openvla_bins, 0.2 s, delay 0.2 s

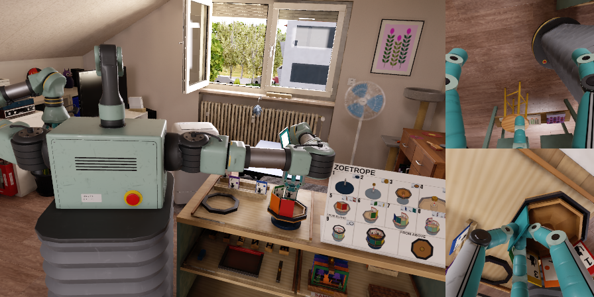R 284 162 1283, -6 92 39, -28 36 -89, 0, tips 0 -9 147, 5 4 146, -6 4 146. L -616 -15 1179, -6 94 34, 99 2 11, 142, tips 0 82 147, 71 -41 147, -71 -41 147. Base. Camera 1588, 6 -94 -34

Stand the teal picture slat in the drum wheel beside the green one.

121 128 128 131 103 119 0 128 128 128 128 128 128 128 128 128 128 128 128 128 128 128 255 128 128 128 128 128 128 128 128 128 128 128 128
